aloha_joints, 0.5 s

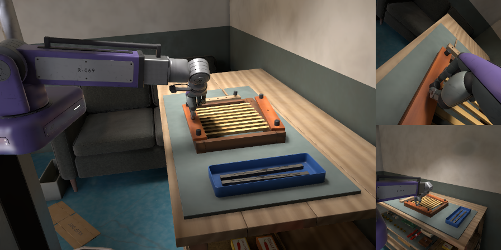R joints -21 80 54 40 -78 -93, 497 304 78, 0 5 -100, -27 96 5, 0, tips 18 38 121, 16 63 122, 7 32 70, -8 29 65, -17 31 56. Torso joints 686. Base. Camera 663 -749 521, -16 90 -41, 99 14 -7
[-0.370, 1.397, 0.054, 0.705, -1.364, -1.617, 0.00, 0.018, 0.038, 0.121, 0.016, 0.063, 0.122, 0.007, 0.032, 0.070, -0.008, 0.029, 0.065, -0.017, 0.031, 0.056, 0.686, 0.000, 0.000, 0.000]

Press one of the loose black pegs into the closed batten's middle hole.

[-0.369, 1.402, 0.054, 0.703, -1.368, -1.614, 0.00, 0.018, 0.036, 0.120, 0.015, 0.065, 0.123, 0.007, 0.032, 0.070, -0.009, 0.029, 0.065, -0.017, 0.031, 0.056, 0.686, 0.000, 0.000, 0.000]
